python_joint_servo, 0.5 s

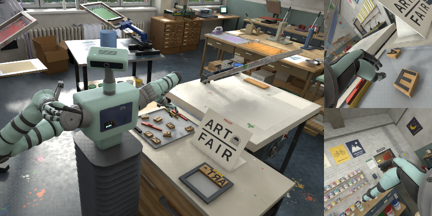R joints 30 82 29 132 66 -83 147, 393 -346 678, 87 48 3, 44 -82 35, 81, tips 13 -10 103, 18 89 104, 3 90 105. L joints -48 91 -81 92 78 105 6, -139 624 80, 34 9 -94, -51 -82 -26, 17, tips 13 -25 104, 18 -54 105, 3 -54 105. Torso joints 359. Base. Camera 1043 -560 1083, -65 58 -49, 63 77 9
right.servo_j([0.531, 1.434, 0.512, 2.305, 1.145, -1.447, 2.569])
right.gripper.move(0.081)
right.move_thumb(0.013, -0.010, 0.103)
right.move_index(0.018, 0.089, 0.104)
right.move_middle(0.003, 0.090, 0.105)
left.servo_j([-0.845, 1.592, -1.410, 1.610, 1.369, 1.824, 0.106])
left.gripper.move(0.017)
left.move_thumb(0.013, -0.025, 0.104)
left.move_index(0.018, -0.054, 0.105)
left.move_middle(0.003, -0.054, 0.105)
torso.move(0.359)
base.move(0.000, 0.000, 0.000)

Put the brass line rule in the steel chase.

right.servo_j([0.529, 1.431, 0.512, 2.307, 1.143, -1.448, 2.570])
left.servo_j([-0.800, 1.483, -1.544, 1.356, 1.568, 1.629, 0.608])
left.move_thumb(0.013, -0.025, 0.105)
left.move_index(0.018, -0.055, 0.105)
